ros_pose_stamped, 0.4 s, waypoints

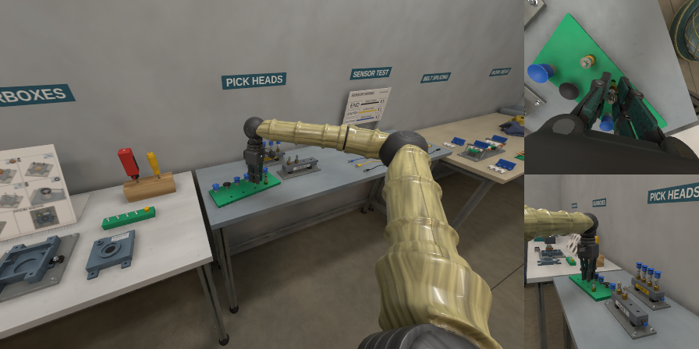R 771 -379 929, 1 0 -100, -55 83 0, 14. Camera 128 -45 1424, 72 -41 -55, -50 -87 0
pose: {position: {x: 0.7712, y: -0.3789, z: 0.9285}, orientation: {x: -0.287, y: 0.958, z: 0.001, w: 0.004}}
gripper: {position: 0.0141}

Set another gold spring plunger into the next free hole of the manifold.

pose: {position: {x: 0.7765, y: -0.4411, z: 0.9952}, orientation: {x: -0.542, y: 0.840, z: 0.002, w: 0.003}}
gripper: {position: 0.0000}
